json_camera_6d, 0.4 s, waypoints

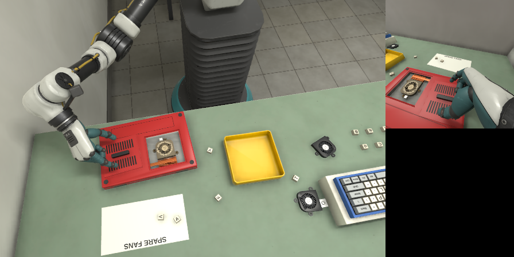R -236 66 686, 56 28 78, 20 87 -45, 50, tips 15 2 124, 15 91 126, 6 44 74, -10 41 66, -21 39 59. Base. Camera 708, -2 -46 -89
{"arm": {"position": [-0.236, 0.066, 0.686], "rotation": [0.804, -0.406, -0.433, 0.196, 0.870, -0.452], "gripper": 0.050, "thumb": [0.015, 0.002, 0.124], "index": [0.015, 0.091, 0.126], "middle": [0.006, 0.044, 0.074], "ring": [-0.010, 0.041, 0.066], "little": [-0.021, 0.039, 0.059]}, "base": [0.000, 0.000, 0.000]}

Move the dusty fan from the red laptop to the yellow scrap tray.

{"arm": {"position": [-0.209, 0.059, 0.684], "rotation": [0.823, -0.194, -0.534, -0.084, 0.888, -0.452], "gripper": 0.037, "thumb": [0.015, 0.014, 0.124], "index": [0.015, 0.084, 0.126], "middle": [0.006, 0.044, 0.073], "ring": [-0.010, 0.041, 0.066], "little": [-0.021, 0.039, 0.059]}, "base": [0.000, 0.000, 0.000]}
